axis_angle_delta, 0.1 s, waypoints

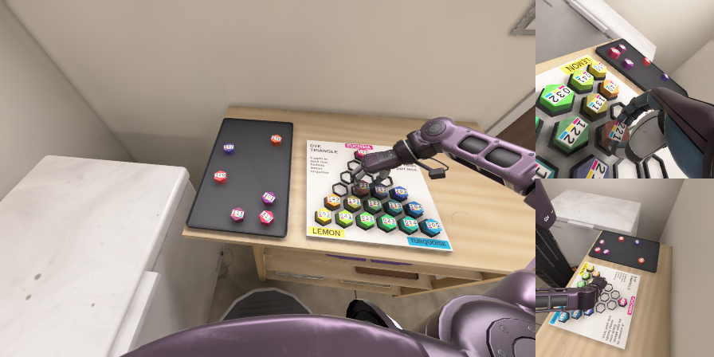R 419 -309 903, -9 7 -99, 18 98 6, 28, tips 13 19 104, 20 58 105, 5 62 105, -8 35 48, -18 34 43. Base. Camera 123 -9 1387, 57 -4 -82, -8 -100 0

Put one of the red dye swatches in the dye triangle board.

position: 0.1 0.0 0.1; rotation: 0.58 0.81 0.09 5.9; gripper: 1.5; thumb: 0.1 1.2 -0.3; index: -0.1 -0.4 -0.1; middle: 0.0 -0.8 -0.3; ring: 0.0 0.0 0.1; little: 0.0 0.0 0.0
base: 0.0 0.0 0.0
